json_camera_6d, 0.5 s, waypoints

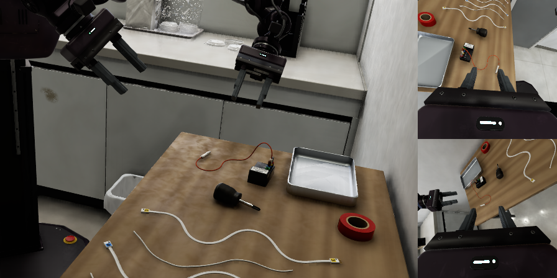R -150 -118 866, 66 67 34, -52 74 -43, 51. L 88 -93 1041, -34 87 -35, -94 -33 11, 47. Camera 454, 10 -91 -40
{"right": {"position": [-0.150, -0.118, 0.866], "rotation": [0.543, -0.108, -0.833, -0.517, 0.738, -0.433], "gripper": 0.051}, "left": {"position": [0.088, -0.093, 1.041], "rotation": [0.023, -0.365, -0.931, -0.938, -0.329, 0.106], "gripper": 0.047}}

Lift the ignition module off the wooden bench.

{"right": {"position": [-0.114, -0.069, 0.872], "rotation": [0.621, -0.681, -0.388, -0.011, 0.487, -0.873], "gripper": 0.052}, "left": {"position": [0.126, -0.041, 1.039], "rotation": [-0.081, -0.452, -0.889, -0.934, -0.277, 0.226], "gripper": 0.047}}
